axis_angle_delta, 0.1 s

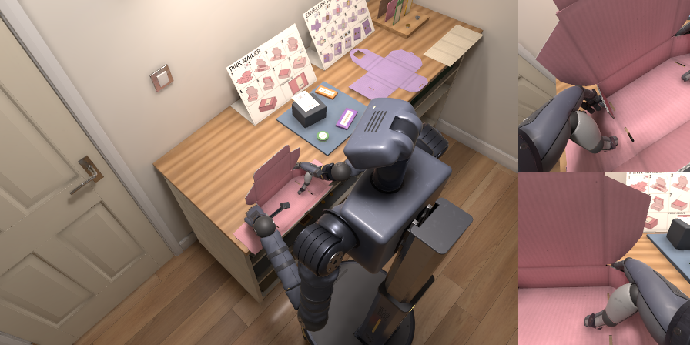R 455 -73 841, 28 58 -76, 95 -29 13, 84, tips 19 -3 124, 21 96 125, 4 97 125, -13 98 121, -28 96 106. L 409 143 858, -1 -24 -97, -100 9 -1, 60, tips 15 -10 124, 20 -85 125, 4 -84 126, -12 -85 121, -27 -83 111. Base. Camera -182 535 2184, 48 -33 -82, -68 -73 -11

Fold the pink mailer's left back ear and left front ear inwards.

right position: -0.1 -0.4 -1.5; rotation: -0.48 0.60 -0.64 1.3; gripper: 6.9; thumb: -1.1 0.6 0.1; index: 0.0 0.0 0.0; middle: 0.0 0.0 0.0; ring: -0.6 -0.5 0.1; little: 0.0 0.1 0.0
left position: 0.3 -3.4 -0.4; rotation: 0.61 -0.63 0.48 6.8; gripper: 5.9; thumb: 0.0 0.0 0.0; index: 0.1 0.1 0.0; middle: 0.0 0.0 0.0; ring: 0.0 -0.1 0.0; little: -0.1 -0.3 -0.2
base: 0.0 0.0 0.0
